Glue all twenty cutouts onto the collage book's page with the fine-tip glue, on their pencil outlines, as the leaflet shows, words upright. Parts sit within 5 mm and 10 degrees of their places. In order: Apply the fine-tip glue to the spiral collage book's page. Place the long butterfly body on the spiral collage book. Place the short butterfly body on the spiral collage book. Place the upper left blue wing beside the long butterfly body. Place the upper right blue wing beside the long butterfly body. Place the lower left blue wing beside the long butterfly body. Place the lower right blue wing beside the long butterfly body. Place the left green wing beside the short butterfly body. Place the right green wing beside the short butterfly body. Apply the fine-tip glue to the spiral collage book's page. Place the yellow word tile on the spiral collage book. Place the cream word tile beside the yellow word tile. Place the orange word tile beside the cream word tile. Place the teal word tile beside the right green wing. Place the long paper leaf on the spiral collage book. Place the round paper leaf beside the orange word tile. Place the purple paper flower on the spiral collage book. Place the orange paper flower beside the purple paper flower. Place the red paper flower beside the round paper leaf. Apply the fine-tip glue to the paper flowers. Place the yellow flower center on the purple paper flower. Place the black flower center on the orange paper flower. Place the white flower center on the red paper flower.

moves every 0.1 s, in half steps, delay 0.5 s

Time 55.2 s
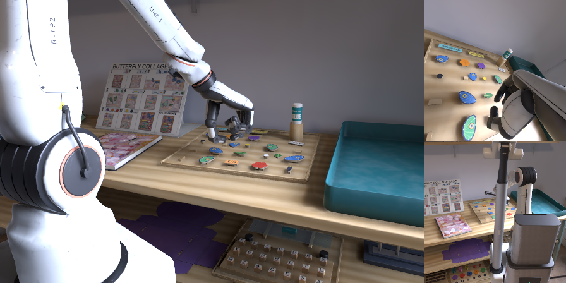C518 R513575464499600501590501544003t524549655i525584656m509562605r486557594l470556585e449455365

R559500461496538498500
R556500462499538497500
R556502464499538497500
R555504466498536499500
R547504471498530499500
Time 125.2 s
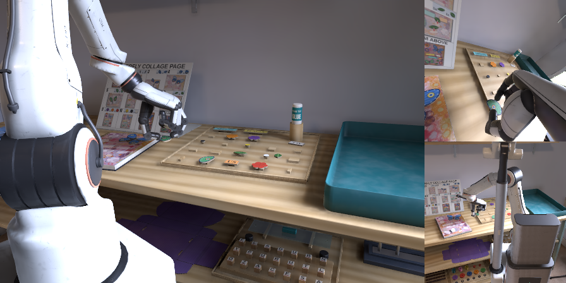C518 R461576485502600500596498528015t525540655i525590657m509564590r486560580l469559573e441459383

R389504500498492504500
R389506500499492502500
R392508499499494502500
R392512499500494504500
R396516499500494504500
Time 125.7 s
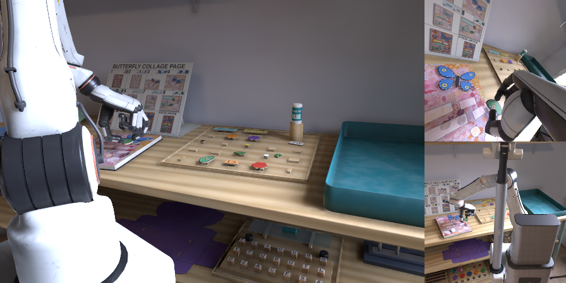C518 R431577485502600500594498533015t525540655i525590657m509564590r486560580l469559573e433460385

R414518499499494502500
R436520500
R466518500500498504500
R487514500500498504500
R498508499
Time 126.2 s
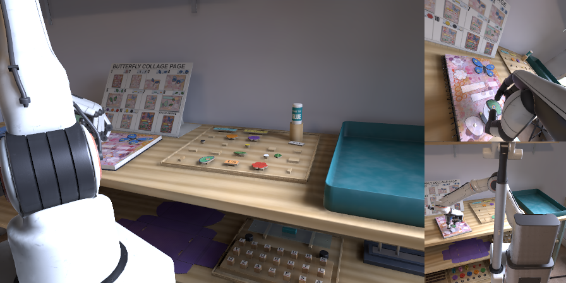C518 R401580485502600500592499539015t525540655i525590657m509564590r486560580l469559573e422465390

hold
hold
hold
hold
hold
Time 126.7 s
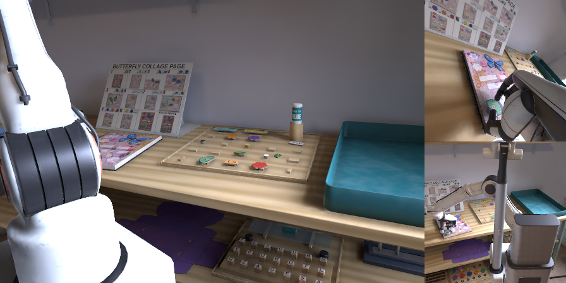C518 R389584485501600500591499541015t525540655i525590657m509564590r486560580l469559573e414469394

R502498501
hold
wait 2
R503500499
R507504499502498501500
R507508499
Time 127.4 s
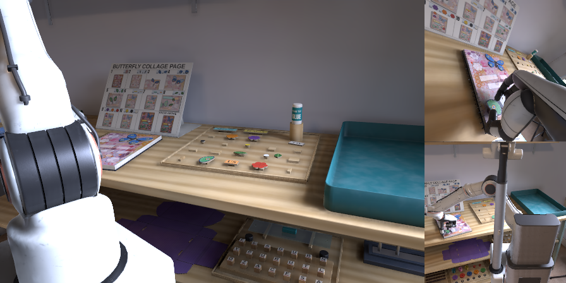C518 R389584485500600500591500541015t525540655i525590657m509564590r486560580l469559573e414469394

R504508500
R503506499
R501504498
R501498498
hold
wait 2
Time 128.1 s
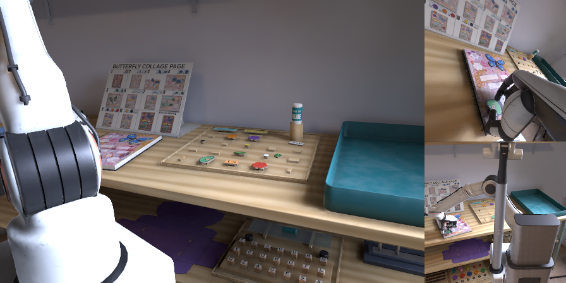C518 R390586485500600500591500542015t525540655i525590657m509564590r486560580l469559573e415469395

hold
hold
Rt500504499i500497499
Rt500501500i500499500
Rt500499500i500501500
Rt500498500i500502500
Rt500497500i500503500
Rt500499500
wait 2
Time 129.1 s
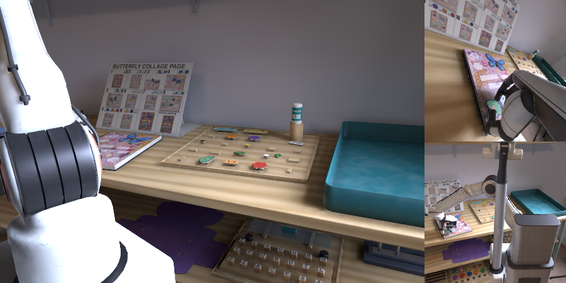C518 R390586485500600500591500542016t525540655i525589657m509564590r486560580l469559573e415469395

Ri500501500
hold
Rr501500500l499500500
hold
Ri499501501
R503494499
R508480498500502500500r499500500l501500500
R522466493500508500500t500497500i500505500m500499502r499499502l501500502
R551464489500520500500t500498499i500504499m500499508l501498505
R579472483500530500500t499499499m500497511r500498508
R594478480500534500500m500498510l501498507
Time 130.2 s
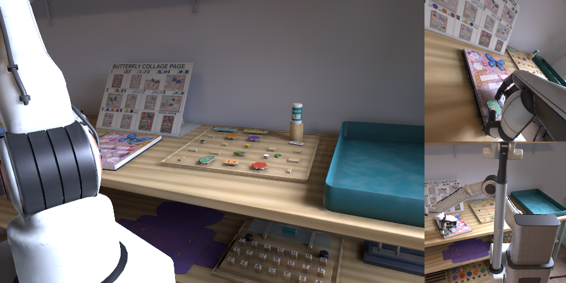C518 R390586485500600500591500542019t525538655i525592657m509564590r487560580l468559572e415469395

R595484478500534500500m499500507l501500505
R598488478498536499500m499501505r500500503l500501504
R599490480498538499500r500500503l500500502
R599492480498538499500m500500502r500500503l500500502
R600494479499538497500r500500503
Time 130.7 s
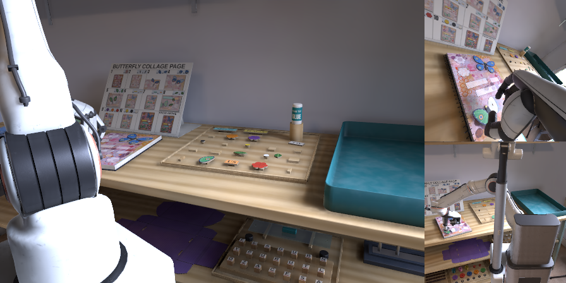C518 R400579483500600501596500529022t524536655i524597657m509562597r486558583l469557577e420466392

R600494479499536497500r500500503l501499501
R600494479499536497500l501499501
R600496479499536497500
R597498479496536498500
R598500478496538498500
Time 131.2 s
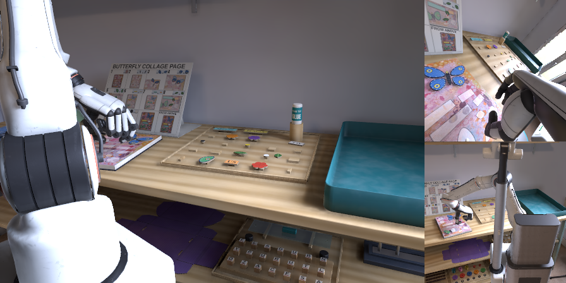C518 R427576478499600501600501495022t524537654i524597657m508562605r486557591l469557583e429462389

R600502479499538497500
R600500479499536497500
R597500479499536497500
R600502479499536497500
R590506480499532497500
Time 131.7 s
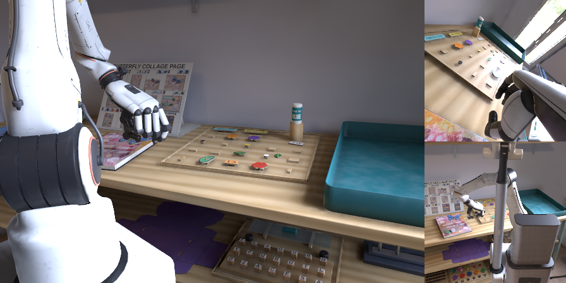C518 R453575472499600500592501462021t524537654i524597657m509562605r486557594l470556584e437461390

R572506484499526497500
R553506485499520497500
R534506491501514498500
R516504495501506498500
R506500497
